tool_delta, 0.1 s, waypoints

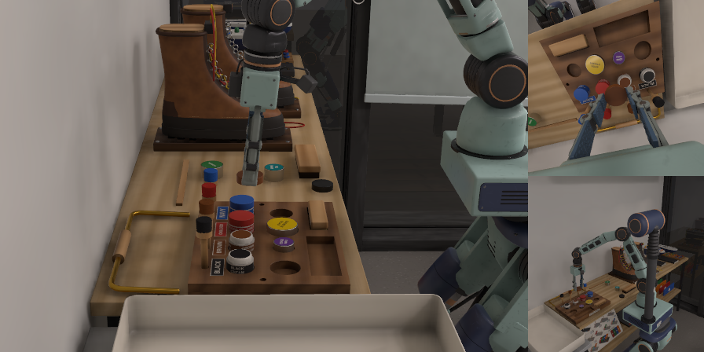R -18 516 1352, -10 100 1, 0 1 -100, 46. Base. Camera 687, 0 37 93, 100 -1 0

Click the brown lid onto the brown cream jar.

R493521538499499500489 B500500500
